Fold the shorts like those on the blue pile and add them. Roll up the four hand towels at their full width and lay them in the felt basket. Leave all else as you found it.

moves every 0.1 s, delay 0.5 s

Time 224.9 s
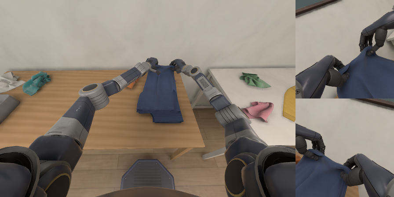C551 R547617421461578550490443581003t519545622i522564626m504562625r488555620l473557609e588594299 L515617422527583549465556425000t521454622i519438626m504443625r487448621l473446610e444579316 E500552

R499498498
hold
hold
R499494493501500499500 L500494492
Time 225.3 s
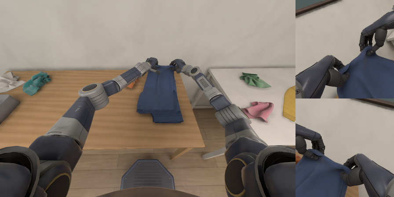C551 R547617421461577550490443581003t519545622i522564626m504562625r488555620l473557609e588594299 L515617422527583549465556425000t521454622i519438626m504443625r487448621l473446610e444579316 E500552

R499490488502501499500e515493494 L500489486501499501500
R499488486e517491493 L499486484502499501500
R499488485501501499500 L499485485502499501500
R498489485502501499500 L499487486502499501500
R498490486502501499500 L500488486502499501500
R498492485 L499489485
R499493484501501500500 L500491483501499500500
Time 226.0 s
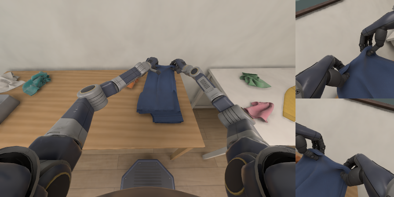C551 R547615419462577551490442581003t519545622i522564626m504562625r488555620l473557609e592592297 L516615420526583550465556425000t521454622i519438626m504443625r487448621l473446610e441581315 E500552

R499494482 L499491482
R498494482501500500500 L499492481501500500500e490504496
R499494483 L499492481e490503496
R499494484501500500500 L499492481501500500500e492505496
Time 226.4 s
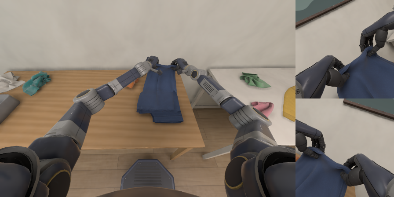C551 R547611413464576553490440579003t519545622i522564626m504562625r488555620l473557609e599588293 L515609414524581553465558427000t521454622i519438626m504443625r487448621l473446610e436585314 E500552

R499494484502500500500 L499492482502500500500e493505496
R499495485 L499493483e494505496
R499496490 L499495489
hold
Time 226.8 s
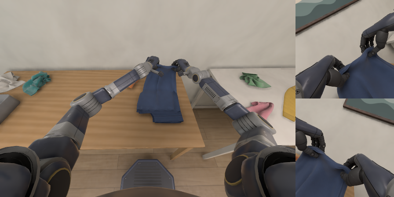C551 R547609407464576555491439579003t519545622i522564626m504562625r488555620l473557609e601593287 L515606408524581554465559427000t521454622i519438626m504443625r487448621l473446610e432588312 E500552

hold
hold
hold
B493500500
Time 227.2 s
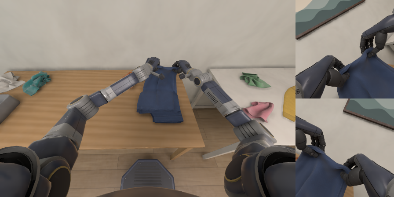C551 R547606400464574556491437577003t519545622i522564626m504562625r488555620l473557609e602598282 L515602400524580556465560428000t521454622i519438626m504443625r487448621l473446610e429591310 E500552

B479500500
B463500500
B453500500
R500495493 B451500500
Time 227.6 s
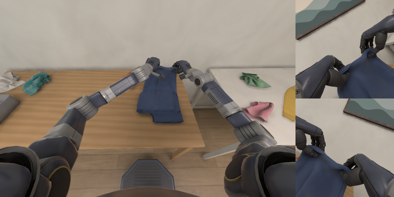C551 R547606399464575556491437577003t519545622i522564626m504562625r488555620l473557609e602598281 L515602399524580555465560428000t521454622i519438626m504443625r487448621l473446610e428591309 E500552

B457500500
B470500500
B487500500
hold
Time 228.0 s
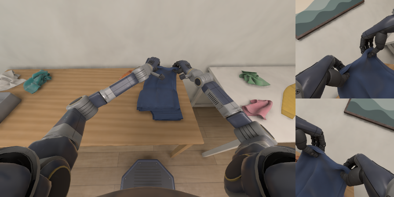C552 R547607398464575555490438578003t519545622i522564626m504562625r488555620l473557609e602598276 L515603398523580555465560428000t521454622i519438626m504443625r487448621l473446610e428591304 E500552

hold
hold
hold
hold
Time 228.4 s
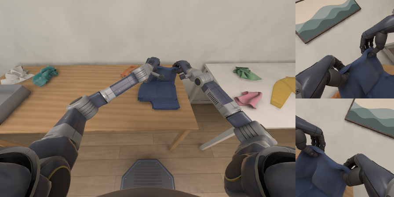C551 R547605401464574557491437577003t519545622i522564626m504562625r488555620l473557609e602598284 L516601400524579556465561429000t521454622i519438626m504443625r487448621l473446610e429591312 E500552

hold
hold
hold
hold
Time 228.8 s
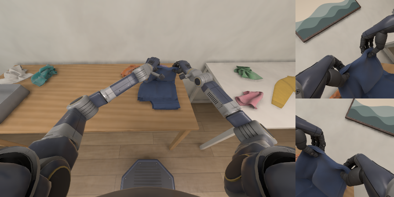C551 R547607399464575556490438578003t519545622i522564626m504562625r488555620l473557609e602598280 L515603399523580555465560428000t521454622i519438626m504443625r487448621l473446610e428591308 E500552

hold
R499502494501500500500 L499503493501500500500
R499507491502500500500 L499508489502500500500
R500509490503500500500 L499510488503500499500
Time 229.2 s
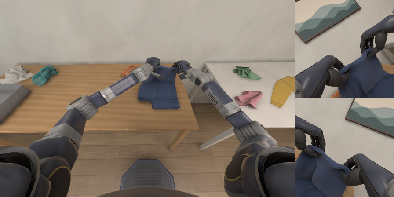C551 R547606400464575556491437577003t519545622i522564626m504562625r488555620l473557609e602598282 L515602399524580556465560428000t521454622i519438626m504443625r487448621l473446610e428591310 E500552

R499509490503500500500 L499509489
R499509490 L499509489502500499500
R499509490502500500500 L499509488503500500500
R499509490503500500500 L499510488503500500500
